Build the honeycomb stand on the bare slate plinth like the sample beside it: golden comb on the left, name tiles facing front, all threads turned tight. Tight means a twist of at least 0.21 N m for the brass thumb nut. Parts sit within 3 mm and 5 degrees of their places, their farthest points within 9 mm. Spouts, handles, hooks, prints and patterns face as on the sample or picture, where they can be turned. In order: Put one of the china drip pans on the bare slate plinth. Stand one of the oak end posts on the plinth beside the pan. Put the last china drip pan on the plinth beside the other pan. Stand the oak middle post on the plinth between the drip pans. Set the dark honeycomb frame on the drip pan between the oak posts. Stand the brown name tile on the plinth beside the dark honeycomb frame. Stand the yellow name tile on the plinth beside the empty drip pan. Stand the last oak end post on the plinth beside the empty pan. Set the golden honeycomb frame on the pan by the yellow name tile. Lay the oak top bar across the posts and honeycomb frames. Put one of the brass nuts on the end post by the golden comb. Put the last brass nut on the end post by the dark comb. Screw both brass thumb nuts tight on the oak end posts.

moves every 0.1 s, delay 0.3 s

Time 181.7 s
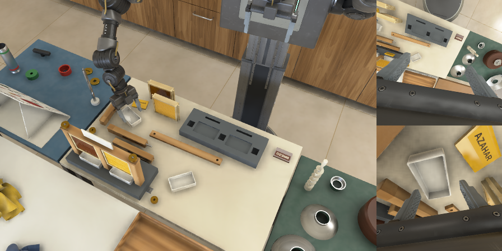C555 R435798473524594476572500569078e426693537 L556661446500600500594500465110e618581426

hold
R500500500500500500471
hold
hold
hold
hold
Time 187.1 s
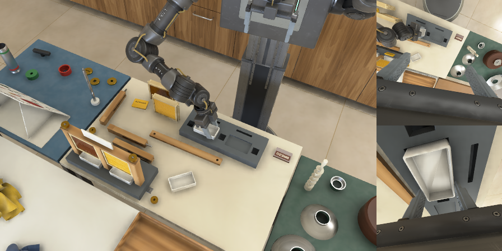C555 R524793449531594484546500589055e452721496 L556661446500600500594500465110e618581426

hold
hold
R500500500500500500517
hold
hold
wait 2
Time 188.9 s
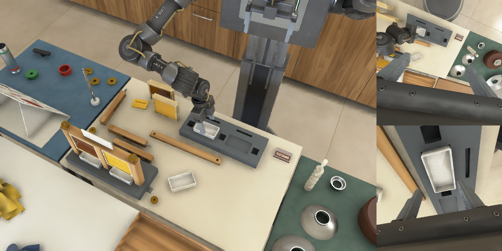C555 R514779449515598491548501588057e448702476 L556661446500600500594500465110e618580426

R439479504512503527500e524439457
R440484502511502524500e523451468
R441490500510501520500e520462477
R442498497509500515500e515473485
R443505494508498510500e505488495
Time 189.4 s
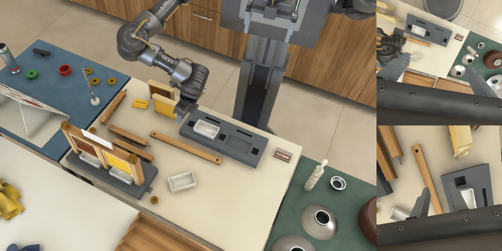C555 R484769451470595511552506585037e457670453 L556661446500600500594500465110e618580426

R444512491507497506500e492502506
R448518491506497503500e486513512
R453522493505497501500e490518510
R462524493503497501500e493520509
R473523494502497501500e496523508
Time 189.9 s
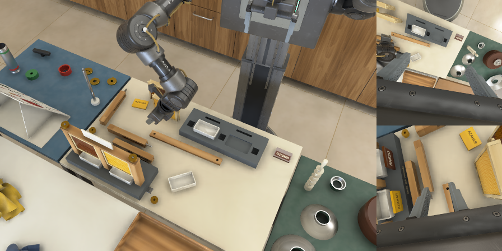C555 R454771448451584523548504587037e457666452 L556661446500600500594500465110e618581426

R483522497e499523506
R492518498501499500500e501518505
R498514499e501515504
R500507500
hold
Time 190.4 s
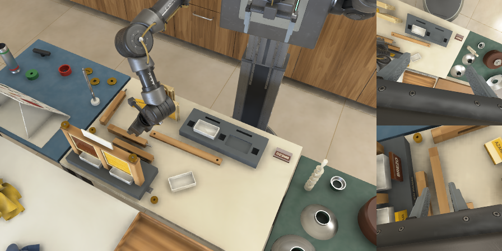C555 R438783445449582526545500589037e456677455 L556661446500600500594500465110e618581426

hold
hold
hold
R499505500
R497510501
R496517503e501517506
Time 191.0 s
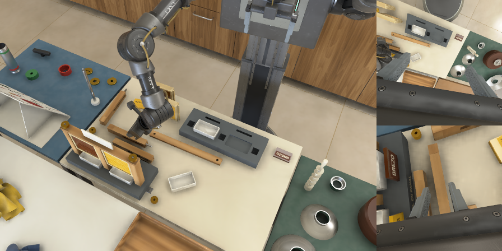C555 R438786445449582526545499589037e456679456 L556661446500600500594500465110e618581426

R494522503e501522509
R493524504499500500500e501526510
R493524504e502524509
R495519503e502520508
R497513501e502514505
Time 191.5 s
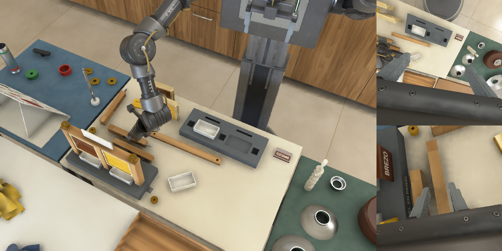C555 R436794446449582526545499589037e457689459 L556661446500600500594500465110e618581426

R498506501
hold
hold
R500499500500500500463
hold
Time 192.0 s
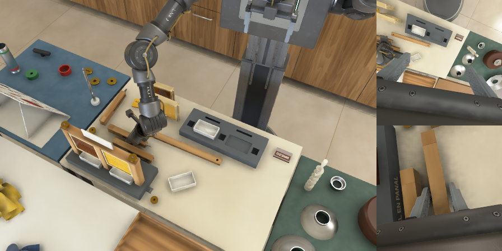C555 R434801447449582526545500589037e457695462 L556661446500600500594500465110e618581426

R500500500
hold
hold
hold
R500496500
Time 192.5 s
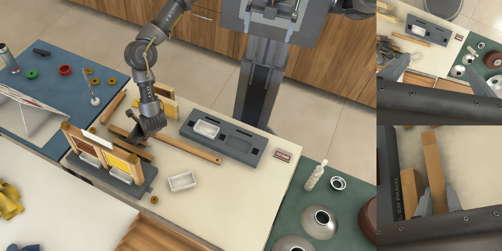C555 R434801447449582526545500589025e457694462 L556661446500600500594500465110e618581426

R500492500
R501486500
R504481501502499499500
R508476501504496496500
R513474503507494492500
R520474504510491488500
R525476505512488485500
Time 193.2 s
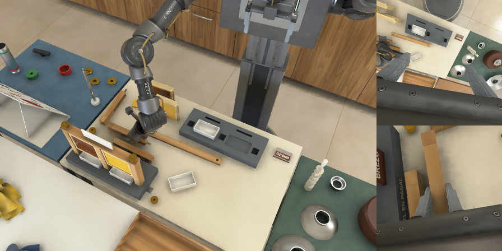C555 R435795447450582526544498590025e453688462 L556661446500600500594500465110e618581426

R529476505513486481500
R532477505514484479500e498476494
R534477506514483478500e501474492
R534477506512484478500e501477493
R535476506511484476500e501475493
